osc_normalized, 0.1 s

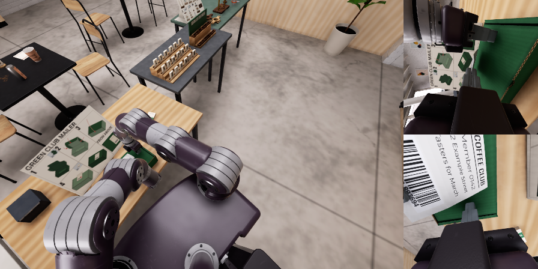R 551 -76 866, 0 0 -100, 99 17 -1, 0. L 484 -3 935, 89 16 -44, -43 -8 -90, 0. Base. Camera -11 -49 1753, 36 -36 -86, -71 -71 0

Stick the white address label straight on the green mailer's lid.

[0.000, 0.000, 0.000, 0.000, 0.000, 0.000, 0.98, -0.006, -0.002, -0.037, 0.000, 0.000, 0.000, 1.00, 0.000, 0.000, 0.000]
